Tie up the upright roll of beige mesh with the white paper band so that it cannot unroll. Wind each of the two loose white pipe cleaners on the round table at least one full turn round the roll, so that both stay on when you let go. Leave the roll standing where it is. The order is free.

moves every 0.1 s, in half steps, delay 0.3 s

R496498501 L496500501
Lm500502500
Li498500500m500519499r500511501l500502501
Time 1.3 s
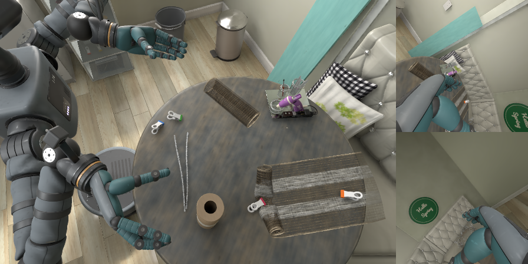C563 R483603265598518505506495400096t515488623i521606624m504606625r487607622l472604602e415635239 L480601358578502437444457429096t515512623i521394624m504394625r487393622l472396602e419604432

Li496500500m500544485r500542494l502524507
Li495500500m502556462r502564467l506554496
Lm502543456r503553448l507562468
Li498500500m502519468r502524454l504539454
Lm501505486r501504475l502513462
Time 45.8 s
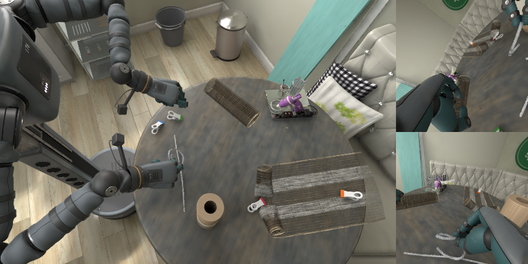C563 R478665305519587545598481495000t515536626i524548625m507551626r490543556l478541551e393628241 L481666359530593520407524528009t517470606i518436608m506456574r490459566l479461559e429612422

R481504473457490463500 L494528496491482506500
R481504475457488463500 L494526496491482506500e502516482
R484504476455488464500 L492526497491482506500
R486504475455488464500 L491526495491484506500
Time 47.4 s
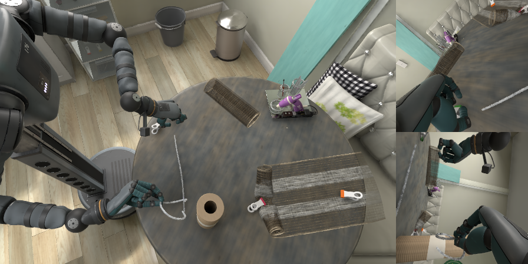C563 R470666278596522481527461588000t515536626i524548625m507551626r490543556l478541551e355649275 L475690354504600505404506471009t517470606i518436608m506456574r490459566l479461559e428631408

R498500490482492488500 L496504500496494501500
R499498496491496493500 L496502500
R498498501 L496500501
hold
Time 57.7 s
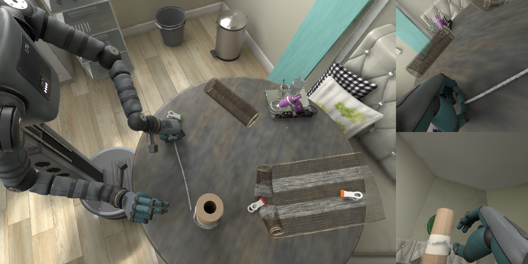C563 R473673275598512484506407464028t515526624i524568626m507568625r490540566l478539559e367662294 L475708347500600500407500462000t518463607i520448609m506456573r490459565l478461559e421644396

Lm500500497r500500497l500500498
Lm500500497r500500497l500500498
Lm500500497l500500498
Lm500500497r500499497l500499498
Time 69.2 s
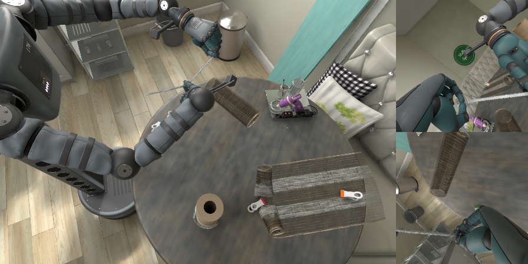C563 R490652372457523587526596488000t515539625i526550626m506551626r490541557l478542551e451634294 L515635388558576472451561562000t518463607i520448609m506455563r490457556l478458551e414626436

R519486503520526481500 L519476493471464529500
R519486503520526479500 L515476490469464532500
R520484501520526479500 L514478486469464532500
R519484499520526481500 L513478484471464531500
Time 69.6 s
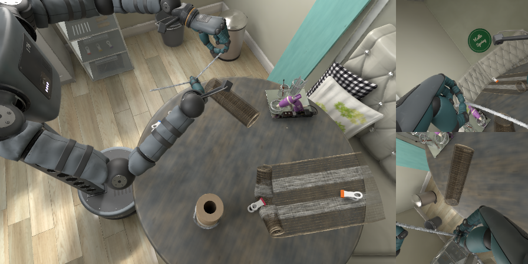C563 R496649374476515596538592495000t515539625i526550626m506551626r490542556l478542551e446639289 L521631388550581469426559533000t518463607i520448609m506455563r490457556l478458551e418619436

R516482498519524482500 L510478483471466531500
R514480499518524480500 L507478484469466532500
R514480499518524480500 L504480483469466532500
R514480497519522482500 L502482484471466531500
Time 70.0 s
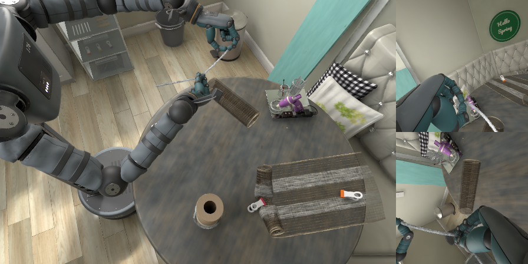C563 R502646375497502600551586500000t515540625i526550626m506550625r490543556l478542551e440646286 L524627385540584463409542499000t518463607i520448609m506455563r490457556l478458551e424615430

R512482493519522482500 L500484485471466531500
R510480492520524481500 L498486484472466533500
R508480493520524481500 L493490483472466533500
R508480493518524480500 L490492485471466531500
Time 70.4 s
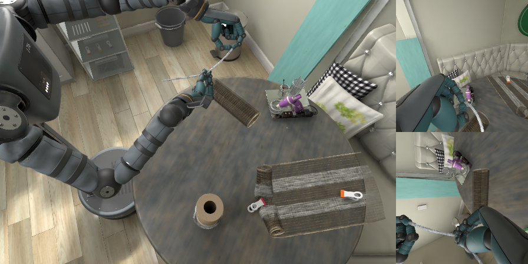C563 R506641374514488598563578501000t515540625i526550626m506550625r490543556l478542551e434651287 L526622381530583453407516468000t518463607i520448609m506455563r490457556l478458551e429610423

R506480489518524480500 L485496489472466533500
R504480488520524481500 L480504493474466532500
R501480487522526480500 L475518503474466532500
R499480486522526480500 L471532518476466531500
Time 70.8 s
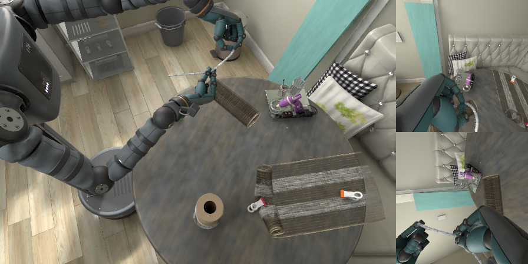C563 R509636372528470591574567499000t515540625i526550626m506550625r490543556l478542551e426658292 L525620377524578442418484444000t518463607i520448609m506455563r490457556l478458551e434604415

R499482487520524481500 L472530517476466531500
R502484488519522482500 L478520509473466530500
R503484486519522482500 L481510497471466531500
R502484484516520481500 L481502486471466531500
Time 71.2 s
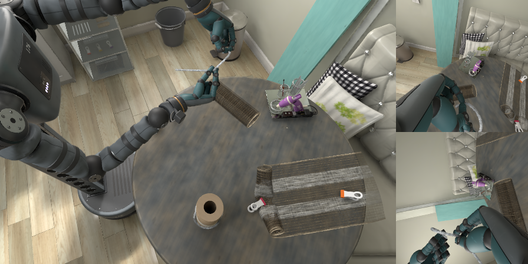C563 R511631368538451579583556494000t515540625i526550626m506550625r490543556l478542551e416663303 L520623378522571433443454432000t518463607i520448609m506455563r490457556l478458551e434603412

R499486487515518483500 L481496484476468527500
R498488490514516486500 L483496485479472523500
R499496496505506496500 L493500499493490509500
R498504505494494507500 L500504511511514489500
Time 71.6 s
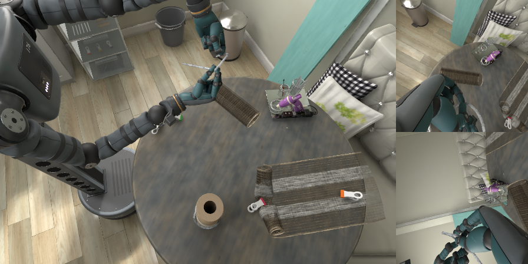C563 R512627365542436564589544487000t515539625i526550626m506550625r490543556l478542551e411664313 L517626377526561425475429434000t518463607i520448609m506455563r490457556l478458551e435602409

R497508508490486513500 L506508519521526477500
R494510511487482516500 L507510523524530473500
R494512513485480517500e529498448 L508510525524532473500e491512527
R494512511485480517500 L507510523526532473500
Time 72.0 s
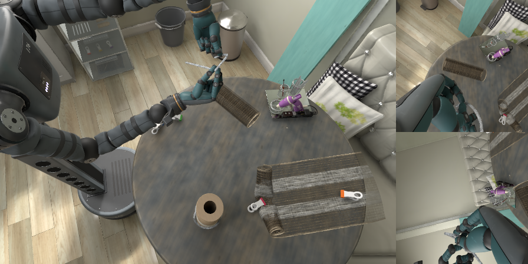C563 R512626364542432560589542484000t515540625i526550626m506550625r490543556l478542551e410664316 L516626377527559424485425436000t518463607i520448609m506455563r490457556l478458551e436602408

R494510507486484514500 L505510517521526477500
R494506507491488510500 L503506512515520483500
R495504504495492504500 L500502506509512490500
hold
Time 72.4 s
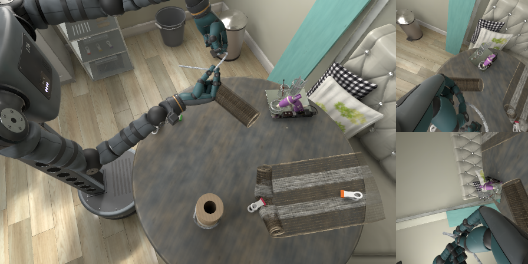C563 R511629367541445573585552492000t515539625i526549626m506550625r490543556l478542551e414664306 L518629382523568430455444431000t518463607i520448609m506455563r490457556l478458551e434605414

hold
hold
Lt501488493i502511492m500500501
Lt501494496i501504496m500501504r500501502l501501502
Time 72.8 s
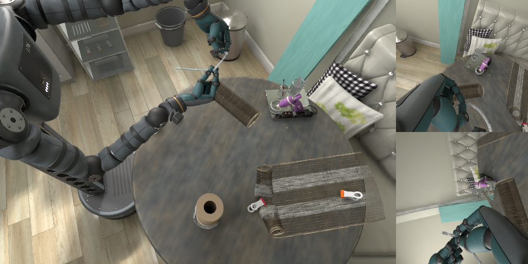C563 R511631368538450578583555495000t515539625i526549626m506550625r490543556l478542551e417663301 L519630384522571433443453432000t518463607i520448609m506455563r490457556l478458551e432607417

Lt500504500i499493498m500500507r500502507l501502505
Lt500508500i498488499m500501509r500502506
Lt500510501i498487500m500501508
Lt500506501i499492501m500500502r500500502l500500502
Lt500502500m500500502r500500502
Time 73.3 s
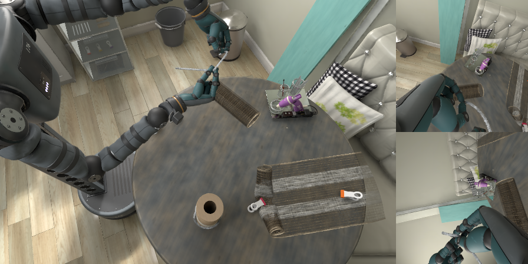C563 R511631368538450578583555495000t515539625i526549626m506550625r490543556l478542551e417663301 L519630384522571433444453432000t518463606i520445607m506456568r490459560l479460554e432607417

Ll500500502
Li500501500r500500502
Lr500500502l500500502
R500498496501502502500 L498492501500502500500
R508498482504508505500 L507470501503506503500
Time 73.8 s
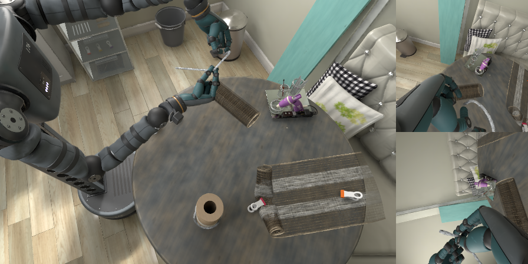C563 R511631368538450578583555495000t515539625i526549626m506550625r490543556l478542551e417663301 L519630384522571433444453432010t518471607i518435608m507456574r490459564l478460558e432607417

R516498465507512508500 L504456494514510507500r500501501l501501501
R525496449513516510500 L484458472531510507500
R528496441516520513500 L464470452545508506500
R530496441514522514500 L451486442552508505500
